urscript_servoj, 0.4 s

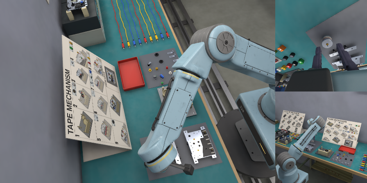R joints -160 -55 -119 89 -73 79 44, 606 139 56, 0 0 -100, -26 -97 0, 38. Torso joints 379. Camera 622 276 791, 0 -52 -85, -97 19 -12
servoj([-2.7912, -0.9541, -2.0713, 1.5596, -1.2782, 1.3867, 0.7676])
rq_move(121)
set_torso([0.379])

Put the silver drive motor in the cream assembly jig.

servoj([-2.7945, -0.9782, -2.0835, 1.5746, -1.2934, 1.3536, 0.8057])
